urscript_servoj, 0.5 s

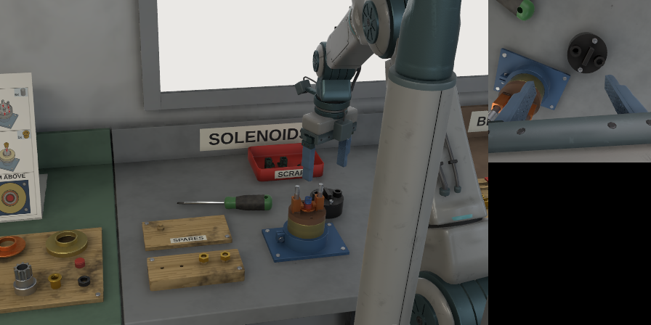R joints -17 29 -12 96 7 56 -34, 577 75 123, 0 0 -100, 60 -80 -1, 90. Torso joints 496. Base. Camera -546 326 730, 88 -7 -47, -6 -100 3
servoj([-0.3022, 0.5010, -0.2164, 1.6797, 0.1290, 0.9787, -0.6002])
rq_move(46)
set_torso([0.496])
set_base([0.000, 0.000, 0.0000])

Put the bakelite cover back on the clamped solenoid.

servoj([-0.3372, 0.6402, -0.3340, 1.6107, 0.2492, 0.9323, -0.2448])
set_base([0.000, 0.000, -0.0003])
